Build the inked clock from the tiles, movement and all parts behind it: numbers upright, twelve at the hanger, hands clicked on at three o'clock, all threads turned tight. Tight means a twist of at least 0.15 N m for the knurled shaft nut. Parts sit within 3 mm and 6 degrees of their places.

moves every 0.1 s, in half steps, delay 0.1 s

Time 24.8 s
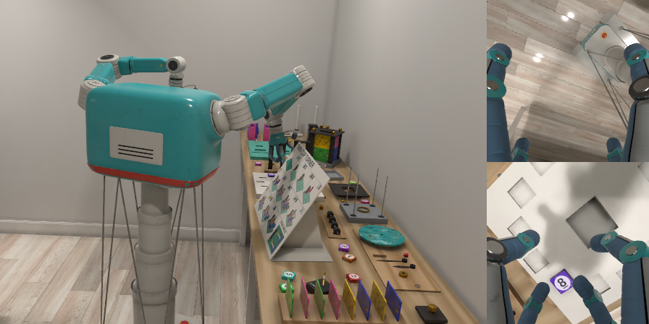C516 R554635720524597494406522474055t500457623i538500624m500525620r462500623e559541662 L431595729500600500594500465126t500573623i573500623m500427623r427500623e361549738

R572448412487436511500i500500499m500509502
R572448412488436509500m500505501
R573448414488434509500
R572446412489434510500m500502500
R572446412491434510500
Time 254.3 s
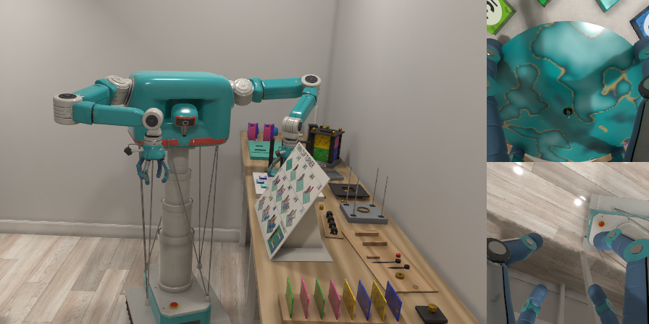C516 R426634632500600500528500596067t500460623i541500623m500540623r460500623e355575634 L556648715500600500401500488126t500578619i578500620m500422619r422500620e579561775

L501502504
L501508504t500486504
L499512503
L498516501
L498516501
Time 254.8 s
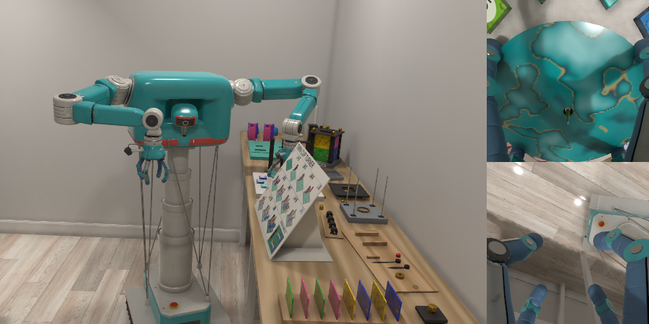C516 R426634632500600500528500596067t500460623i541500623m500540623r460500623e355575634 L556651716500600500401500488126t500579618i578500620m500422619r422500620e579563774

L499510503
L501502502
hold
hold
L499504503
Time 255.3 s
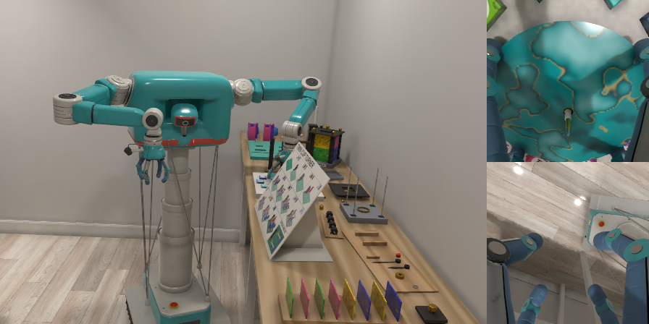C516 R426634632500600500528500596067t500460623i541500623m500540623r460500623e355575634 L556653716500600500401500488126t500579618i578500620m500422619r422500620e579564774

L499510503
L501514502
L501512502
L499506503
hold
